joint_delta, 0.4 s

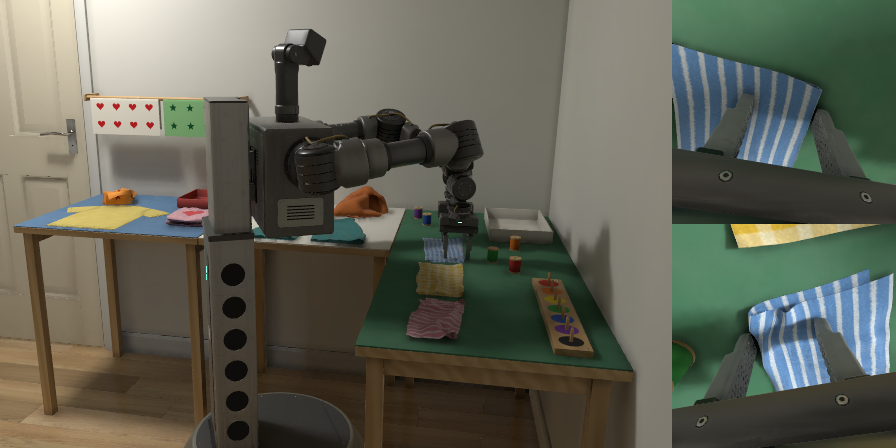R joints 99 -1 -114 76 -68 15 102, 557 -25 776, -1 1 -100, -91 40 1, 55. L joints 97 8 -116 64 -70 18 34, 629 139 775, 0 0 -100, 92 -40 0, 55. Torso joints 605. Base. Camera -292 -1661 1332, 27 93 -25, 96 -28 1

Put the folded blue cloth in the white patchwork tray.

R497500499498501498498500 L497500500499502498500500 B500500500
